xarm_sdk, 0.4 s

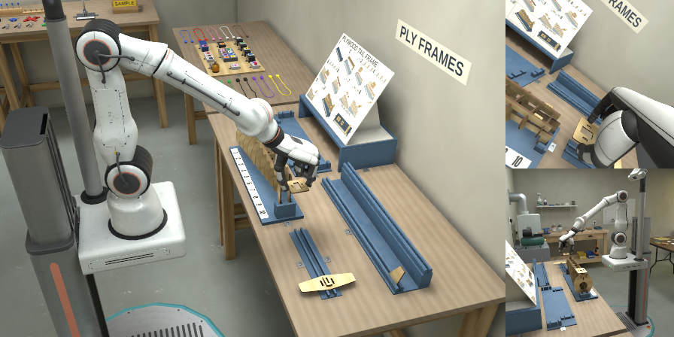R 536 -40 181, 3 -1 -100, 100 1 3, 32, tips 22 30 177, 22 103 178, 9 64 89, -15 61 79, -31 59 72. Base. Camera 101 -1164 1051, 21 80 -56, 97 -26 0
arm.set_servo_cartesian([535.6, -40.2, 180.7, 178.5, 0.8, 90.5])
arm.set_gripper_position(198)
arm.move_thumb(21.7, 30.4, 176.6)
arm.move_index(21.7, 102.8, 178.2)
arm.move_middle(9.1, 64.0, 89.3)
arm.move_ring(-14.6, 61.1, 79.5)
arm.move_little(-31.3, 59.4, 72.4)
base.move(0.0, 0.0, 0.0)

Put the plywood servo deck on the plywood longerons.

arm.set_servo_cartesian([530.6, 55.9, 209.0, 179.1, 0.4, 90.5])
arm.set_gripper_position(103)
arm.move_thumb(22.7, 40.1, 175.4)
arm.move_index(22.7, 93.0, 176.8)
arm.move_middle(9.1, 64.1, 89.0)
arm.move_ring(-15.1, 61.8, 79.0)
arm.move_little(-30.6, 59.3, 72.3)
base.move(0.0, 0.1, 0.0)
